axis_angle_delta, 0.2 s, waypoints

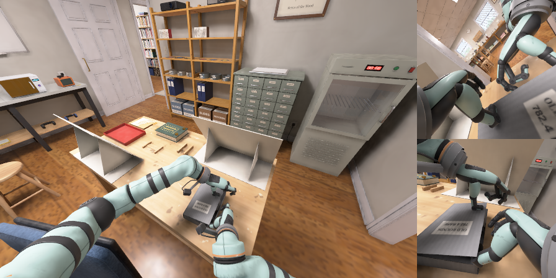R 412 31 32, 37 50 -78, 84 -54 5, 28, tips 15 11 91, 13 67 91, 5 37 63. L 480 -1 60, -1 -34 -94, 4 94 -34, 25, tips 13 -13 91, 13 -65 92, 5 -37 62. Base. Camera 155 14 575, 80 12 -59, 14 -99 -2

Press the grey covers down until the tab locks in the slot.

right position: 0.0 0.0 -0.1; rotation: -0.88 -0.47 0.07 0.3; gripper: 2.8; thumb: -0.4 0.0 0.0; index: 0.0 -0.1 0.0; middle: 0.0 0.0 -0.1
left position: 0.0 0.0 0.0; gripper: 2.5; thumb: 0.0 0.0 0.0; index: 0.0 0.0 0.0; middle: 0.0 0.0 0.0
base: 0.0 0.0 0.0
